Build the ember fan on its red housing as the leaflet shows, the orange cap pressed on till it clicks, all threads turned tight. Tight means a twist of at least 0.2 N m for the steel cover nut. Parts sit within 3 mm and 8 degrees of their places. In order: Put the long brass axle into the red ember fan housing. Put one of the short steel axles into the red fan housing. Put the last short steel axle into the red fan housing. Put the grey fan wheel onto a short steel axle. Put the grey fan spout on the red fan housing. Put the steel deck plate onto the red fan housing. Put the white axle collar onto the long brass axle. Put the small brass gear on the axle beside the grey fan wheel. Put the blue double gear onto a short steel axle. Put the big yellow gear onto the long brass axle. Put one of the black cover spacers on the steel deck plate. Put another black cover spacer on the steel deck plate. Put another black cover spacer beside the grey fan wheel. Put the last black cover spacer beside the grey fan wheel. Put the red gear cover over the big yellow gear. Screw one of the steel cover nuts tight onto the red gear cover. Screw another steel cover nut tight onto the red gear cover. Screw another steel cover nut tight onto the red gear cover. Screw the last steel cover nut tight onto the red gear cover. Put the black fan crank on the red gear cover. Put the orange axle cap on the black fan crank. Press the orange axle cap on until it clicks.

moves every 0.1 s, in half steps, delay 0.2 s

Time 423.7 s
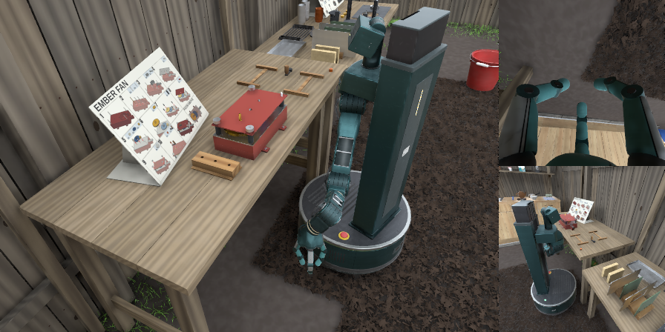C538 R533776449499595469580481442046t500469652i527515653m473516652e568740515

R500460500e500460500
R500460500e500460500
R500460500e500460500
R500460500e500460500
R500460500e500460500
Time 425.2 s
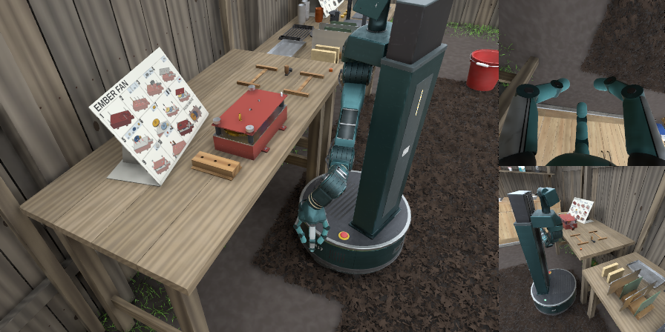C538 R533744449499595469580481442046t500469652i527515653m473516652e568707515

R500456500e500456500
R500458500e500458500
R500458500e500458500
R500458500e500458500
R500458500e500458500
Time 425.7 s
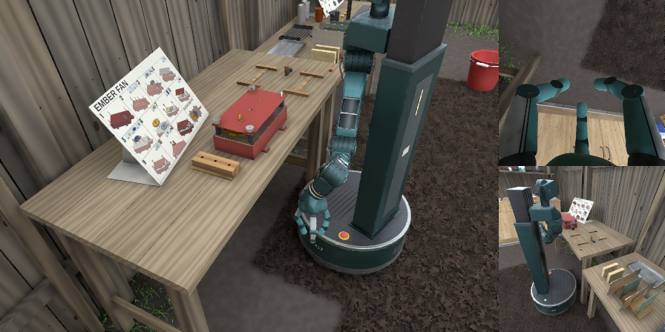C538 R533732449499595469580481442046t500469652i527515653m473516652e568696515

R500458500e500458500
R500458500e500458500
R500460500e500458500
R500464500e500460502
R500470500e501462504
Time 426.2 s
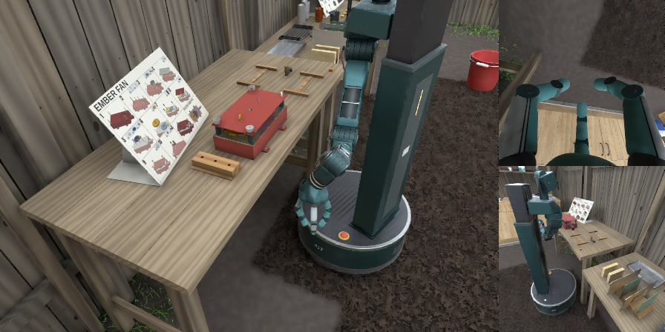C538 R533721448499595469580481442046t500469652i527515653m473516652e568684515

R500476502e500470502
R500482502e500480502
R500488500e500490500
hold
hold
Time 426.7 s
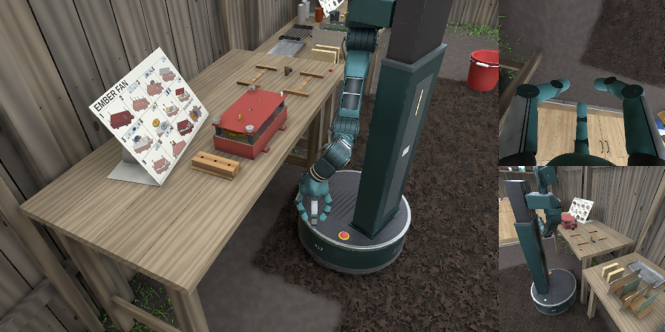C538 R533715449499595469580481442046t500469652i527515653m473516652e568678516

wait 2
R500496500
R500492500e500492500
R500484500e500484500
R500478500e500478500
R500472500e500472500
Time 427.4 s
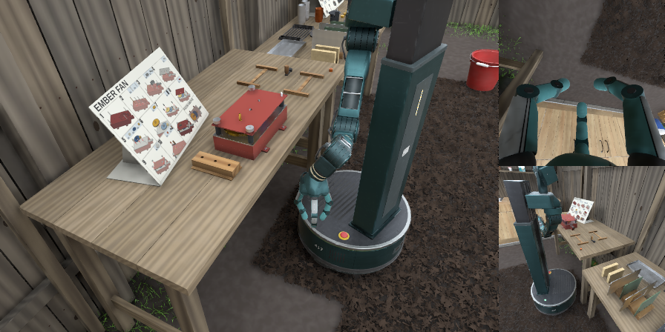C538 R533714448499595469580481442046t500469652i527515653m473516652e568676516

R500466500e500464502
R500460500e500458502
R500454502e500456500
R500448502e500456498
R500446500e500456498
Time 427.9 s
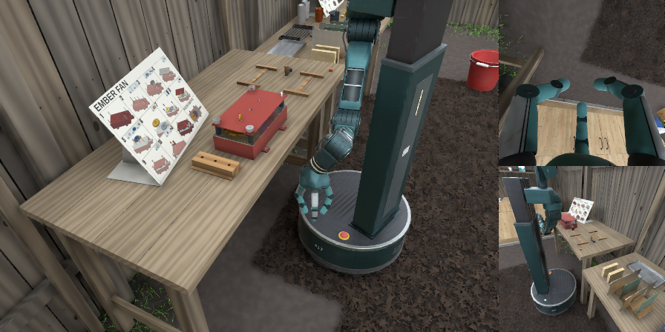C538 R533705448499595469580481442046t500469652i527515653m473516652e568666516

R500454500e500458498
R500460500e500460500
R500460500e500460500
R500458500e500458500
R500456500e500458500
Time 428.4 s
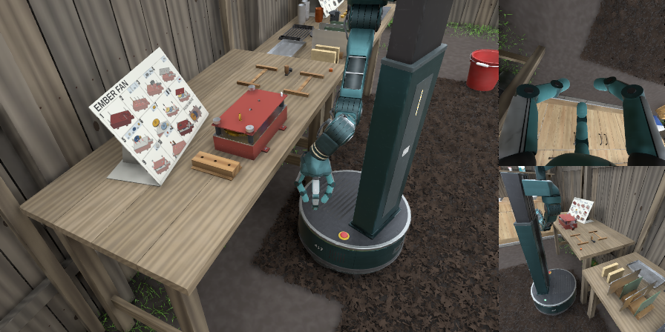C538 R533693449499595469580481442046t500469652i527515653m473516652e568655515

R500460500e500460500
R500462500e500460500
R500458500e500458500
R500458500e500458500
R500460500e500460500
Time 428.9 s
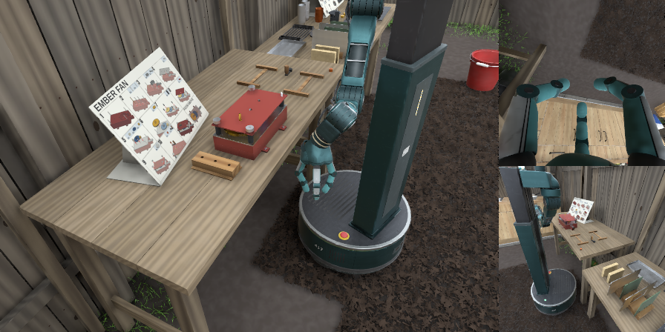C538 R533682449499595469580481442046t500469652i527515653m473516652e568644515

R500462500e500460500
R500460500e500460500
R500460500e500460500
R500460502e500460500
R500458502e500458502
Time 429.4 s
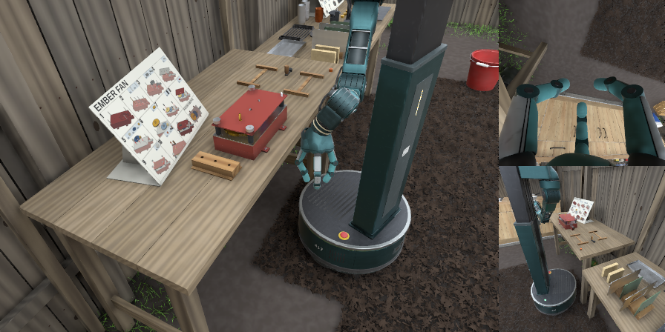C538 R533671448499595469580481442046t500469652i527515653m473516652e568633515

R500456500e500456500
R500456500e500456500
R502456500e500456500
R502454500e500456500
R500456500e500458500
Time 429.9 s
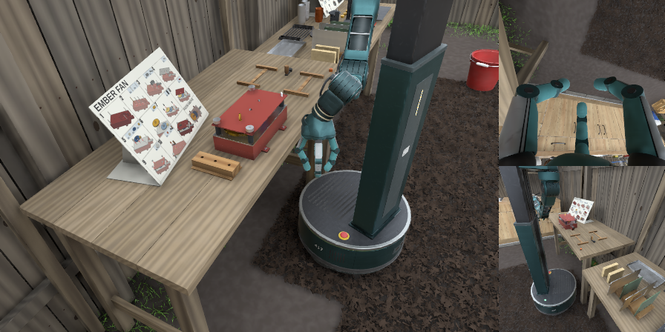C538 R533660449499595469580481442046t500469652i527515653m473516652e568622516

R500460500e500460500
R500460500e500460500
R500460500e500460500
R500458500e500460500
R500460500e500460500
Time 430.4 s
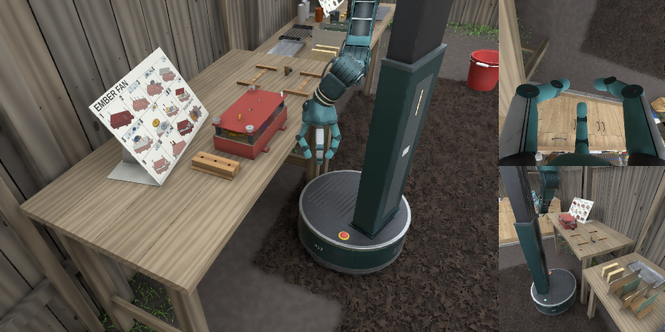C538 R533648449499595469580481442046t500469652i527515653m473516652e568611515

R500462500e500460500
R500460500e500460500
R500460502e500460500
R500458500e500458500
R500458500e500458500
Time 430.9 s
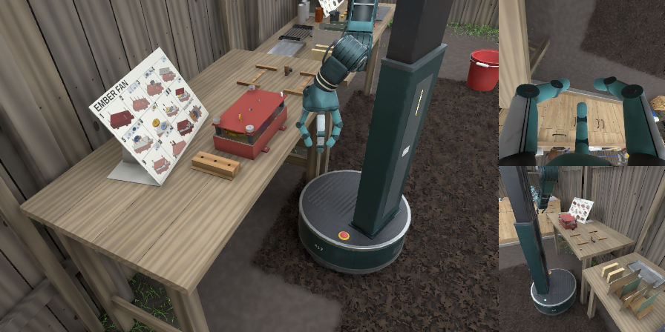C538 R533638448499595469580481442046t500469652i527515653m473516652e568600515

R500458500e500458500
R500460502e500458502
R500460500e500458502
R500464500e500460502
R500470500e500462502
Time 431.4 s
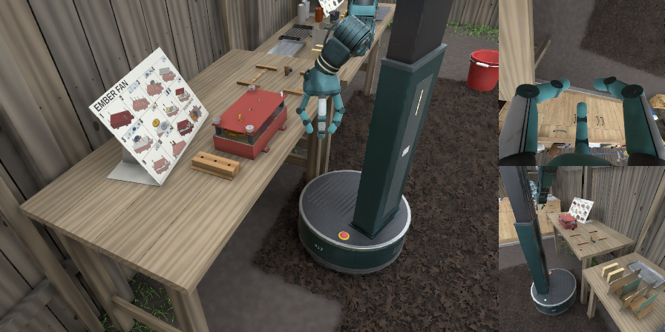C538 R533627449499595469580481442046t500469652i527515653m473516652e568589516

R500476500e500472502
R500482500e500482500
Re500492500
hold
R500498500
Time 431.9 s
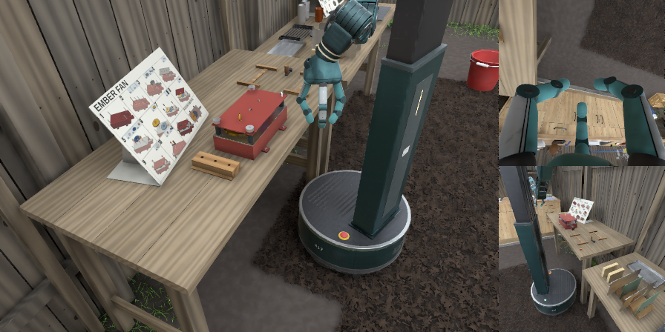C538 R533620449499595469580481442046t500469652i527515653m473516652e568582516

hold
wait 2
R493502508502502500500
R485506517504504499500
R472512533506508499500
R459516548508512498500
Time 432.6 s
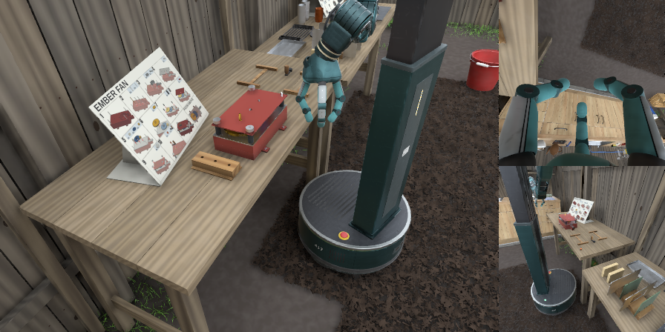C538 R531621450499595470579482441046t500469652i527515653m473516652e567583516

R446524563512516497500
R440528572512518497500
R437530579512520497500
R436530583512520497500
R437530585512520497500
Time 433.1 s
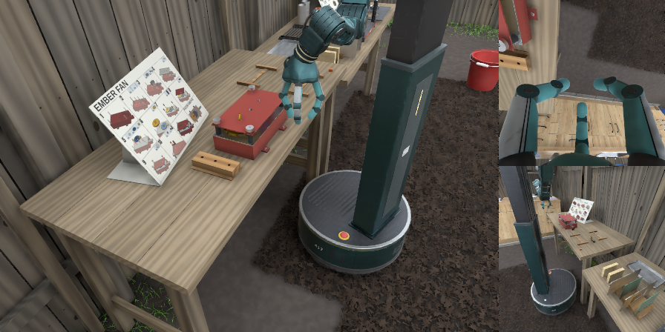C538 R517627467498598479569486429046t500469652i527515653m473516652e561586523

R439528587510522498500
R439524587508524498500
R439522587508524498500
R437520589508524498500
R437516589507524496500
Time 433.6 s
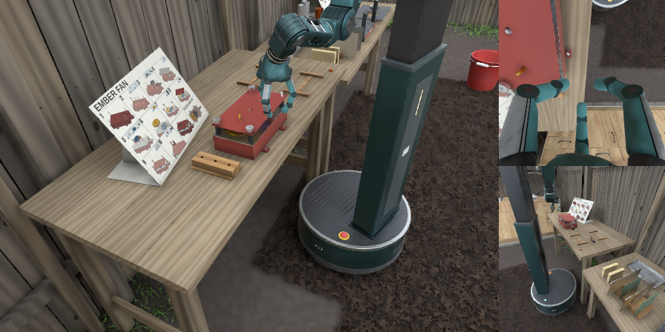C538 R501635490497599488552491415046t500469652i527515653m473516652e553589532

R440510591507524496500
R440506591506526499500
R442504592506526499500
R445502594506526499500
R447500597506526499500
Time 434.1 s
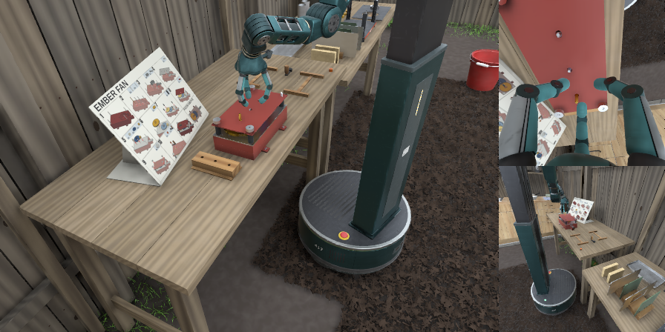C538 R485638515498600494531495405046t500469652i527515653m473516652e544589541

R454502598506528499500
R460504601504528499500
R467504603503528497500
R476508605503528497500
R486514607506528499500
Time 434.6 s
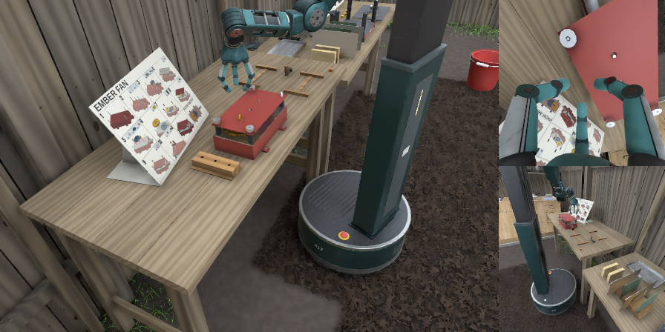C538 R473638541499600498506498400046t500469652i527515653m473516652e535587551

R498522607506530499500
R508526605506530499500
R516530603506528499500
R524534601506526499500
R530536600504524499500
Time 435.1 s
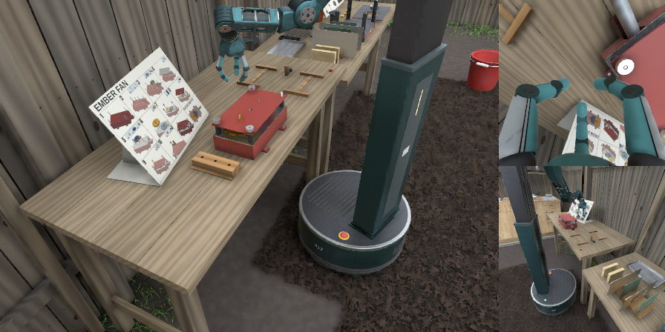C538 R473644570500600503480503402046t500469652i527515653m473516652e534589564

R533536597504524499500
R535536595506522499500
R536536590505520497500
R533534579503518497500
R528526564504514499500
